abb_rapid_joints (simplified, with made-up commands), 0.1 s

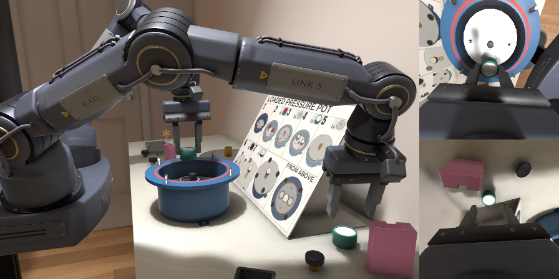R joints 25 58 13 39 -14 79 -96, 632 -388 80, 6 29 -96, -98 20 0, 57. L joints -28 46 24 93 -34 65 -20, 386 -85 138, 0 0 -100, -100 -5 0, 41. Torso joints 464. Base. Camera 288 -844 327, 19 96 -21, 98 -20 -3
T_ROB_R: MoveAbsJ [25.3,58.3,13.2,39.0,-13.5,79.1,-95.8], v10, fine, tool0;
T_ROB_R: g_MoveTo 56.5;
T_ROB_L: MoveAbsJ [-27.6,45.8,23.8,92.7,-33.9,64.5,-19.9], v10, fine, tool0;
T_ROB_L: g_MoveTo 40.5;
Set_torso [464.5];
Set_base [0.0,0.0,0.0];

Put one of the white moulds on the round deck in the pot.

T_ROB_R: MoveAbsJ [25.4,58.7,13.2,39.6,-13.6,78.1,-95.8], v30, fine, tool0;
T_ROB_L: MoveAbsJ [-27.4,46.4,23.4,93.4,-34.4,63.2,-19.6], v30, fine, tool0;
T_ROB_L: g_MoveTo 30.7;
Set_base [-0.1,-0.1,0.0];
